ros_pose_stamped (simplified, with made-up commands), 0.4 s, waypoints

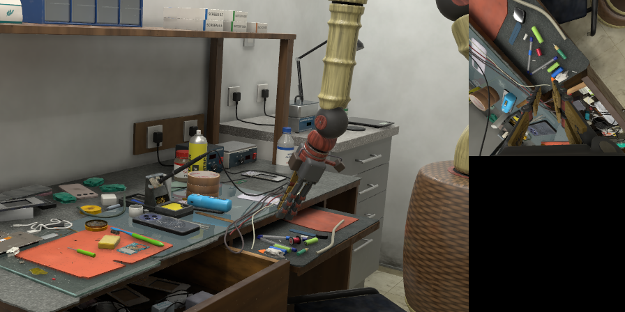R 515 74 131, 45 -8 -89, -67 63 -39, 26. Camera -281 1517 599, 54 -81 -20, -82 -56 5
pose: {position: {x: 0.5150, y: 0.0742, z: 0.1306}, orientation: {x: -0.409, y: 0.882, z: -0.134, w: 0.191}}
gripper: {position: 0.0264}

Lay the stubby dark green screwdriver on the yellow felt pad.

pose: {position: {x: 0.4813, y: 0.0268, z: 0.1059}, orientation: {x: -0.600, y: 0.791, z: -0.087, w: 0.085}}
